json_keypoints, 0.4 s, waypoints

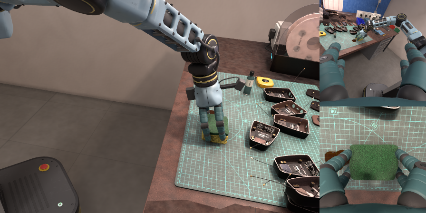R 496 -538 27, 24 -21 -95, -67 -74 0, 75, tips 19 -44 131, 19 47 131, -19 48 131, -19 -46 131. L 524 89 398, -16 -96 -21, -92 7 39, 112, tips 19 66 131, 19 -66 131, -19 -66 131, -19 66 131. Camera 20 -933 469, 49 67 -55, 83 -56 6
{"right": {"points": [468.1, -513.3, 141.0, 528.2, -503.3, 27.3, 464.8, -573.4, 26.9], "thumb": [18.6, -43.8, 131.2], "index": [18.6, 46.9, 130.6], "middle": [-18.6, 47.5, 130.6], "ring": [-18.6, -46.2, 130.9]}, "left": {"points": [544.0, 204.4, 423.6, 463.9, 93.4, 423.5, 584.9, 84.3, 372.4], "thumb": [18.6, 66.1, 131.0], "index": [18.6, -66.2, 131.0], "middle": [-18.6, -66.2, 131.0], "ring": [-18.6, 66.2, 131.0]}}

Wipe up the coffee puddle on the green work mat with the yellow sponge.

{"right": {"points": [481.4, -498.1, 140.3, 536.9, -493.5, 26.9, 484.7, -553.2, 26.7], "thumb": [18.6, -41.4, 130.9], "index": [18.6, 42.5, 130.9], "middle": [-18.6, 41.9, 131.2], "ring": [-18.6, -43.0, 131.0]}, "left": {"points": [544.1, 204.4, 423.5, 464.0, 93.4, 423.5, 585.1, 84.2, 372.4]}}
